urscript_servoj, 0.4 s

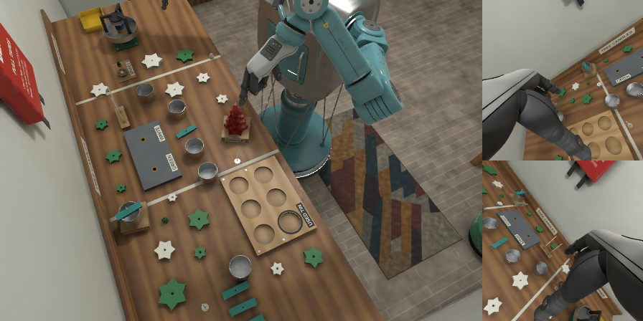R joints 118 52 -52 124 91 -114 68, 415 -224 363, 0 0 -100, 100 0 0, 72, tips 15 -12 123, 16 105 124, 6 44 74. L joints 117 43 -53 104 79 -114 53, 493 224 397, 0 1 -100, -100 0 0, 72, tips 15 12 123, 16 -106 124, 6 -44 75. Torso joints 223. Base. Camera 883 604 1017, -32 -37 -87, -76 65 0
servoj([2.0565, 0.9021, -0.9160, 2.1645, 1.5828, -1.9921, 1.1904]) # right
rq_move(64) # right
set_thumb([0.015, -0.012, 0.123]) # right
set_index([0.016, 0.105, 0.124]) # right
set_middle([0.006, 0.044, 0.074]) # right
servoj([2.0419, 0.7523, -0.9298, 1.8167, 1.3729, -1.9921, 0.9294]) # left
rq_move(64) # left
set_thumb([0.015, 0.012, 0.123]) # left
set_index([0.016, -0.106, 0.124]) # left
set_middle([0.006, -0.044, 0.075]) # left
set_torso([0.223])
set_base([0.000, 0.000, 0.0000])

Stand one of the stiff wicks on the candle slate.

servoj([2.0577, 0.8977, -0.9184, 2.1612, 1.5811, -1.9935, 1.1905]) # right
rq_move(65) # right
set_index([0.016, 0.106, 0.124]) # right
servoj([2.0399, 0.7517, -0.9286, 1.8106, 1.3761, -1.9908, 0.9287]) # left
rq_move(65) # left
set_middle([0.006, -0.043, 0.075]) # left
set_base([0.046, 0.082, -0.1079])
